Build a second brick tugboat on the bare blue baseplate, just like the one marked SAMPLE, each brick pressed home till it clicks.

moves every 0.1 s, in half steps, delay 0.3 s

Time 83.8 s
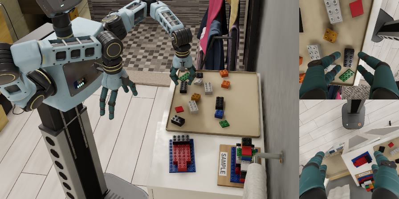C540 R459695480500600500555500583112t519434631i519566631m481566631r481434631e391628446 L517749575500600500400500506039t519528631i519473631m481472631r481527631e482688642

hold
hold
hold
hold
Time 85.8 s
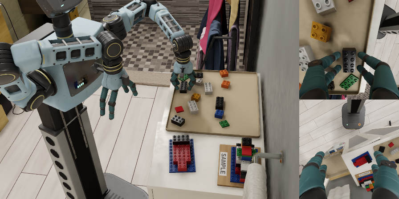C540 R459695479500600500555500583112t519434631i519566631m481566631r481434631e391628446 L517759578500600500401500515036t519526631i519474631m481473631r481527631e480688643

Lt500488496i500521492m500520493r500480493
Lt500476489i500537480m500536481r500463481
Lt500469484i500545470m500544471r500456471
Lt500471485i500543471m500542473r500457472
hold
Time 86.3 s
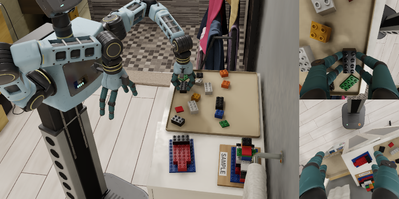C540 R459695479500600500555500583112t519434631i519566631m481566631r481434631e391628446 L517760578500600500401500515026t519521631i519479631m481479631r481521631e480688643

Li500544470m500543471r500457471
Lt500471485i500545469
hold
L497494499
L496484500
L497466499
L497448497
L497436482
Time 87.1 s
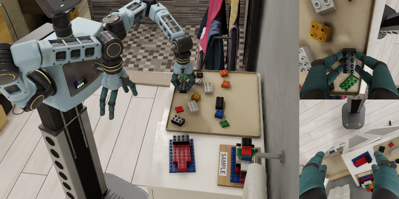C540 R459695479500600500555500583112t519434631i519566631m481566631r481434631e391628446 L517760578500600500401500515024t519520630i519480631m481480631r481520631e480688643

L495432458
L493438427500498500500
L493448397
Re500498500 L491460376500496500500e605456414
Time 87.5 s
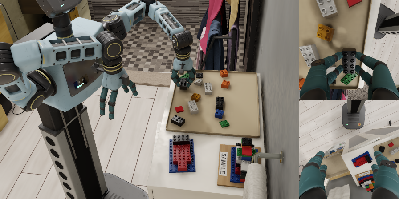C540 R459695480500600500555500583112t519434631i519566631m481566631r481434631e391628446 L517753578500600500401500515024t519520630i519480631m481480631r481520631e479688644

L489472363500496500500
L489480357500494500500
L487486358500494500500
L486490354499494498500
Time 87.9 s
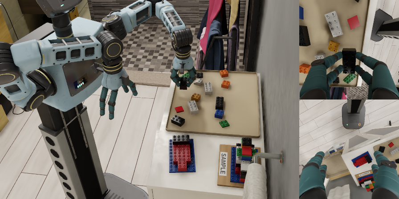C540 R459695480500600500555500583112t519434631i519566631m481566631r481434631e391628446 L517744564500600500401500514024t519520630i519480631m481480631r481520631e491684635

L486494354497494499500
L487498353497492499500
L487498353e534478355
L487500353497494499500
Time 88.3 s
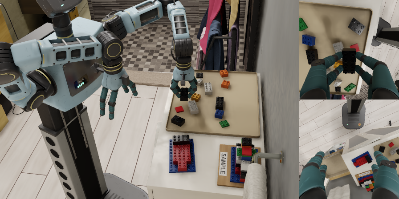C540 R459695479500600500555500583112t519434631i519566631m481566631r481434631e391628446 L516741541500600501401500511024t519520630i519480631m481480631r481520631e507676615

L487498353497494499500
L487500353497494499500
L488502355
L489506363497496499500
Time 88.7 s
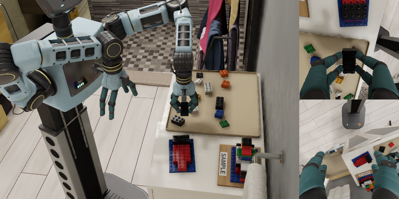C540 R459695479500600500555500583112t519434631i519566631m481566631r481434631e391628446 L514741518500600502400500507024t519520630i519480631m481480631r481520631e514672592

L491510378
L492516399
L492522421497498497500
L494526446
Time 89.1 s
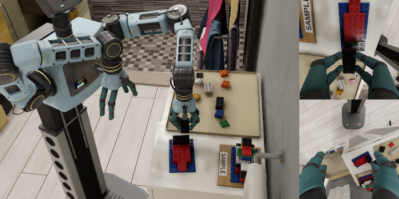C540 R459695479500600500555500583112t519434631i519566631m481566631r481434631e391628446 L513741495500600502400500505024t519520630i519480631m481480631r481520631e513673569

L498526470
L501520487
L501512497
L501504502498500501500
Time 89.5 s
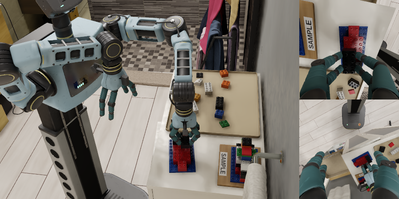C540 R458695479500600500555500583112t519434631i519566631m481566631r481434631e391628446 L512744481500600502400500503024t519520630i519480631m481480631r481520631e509676555

hold
L499500503
hold
hold
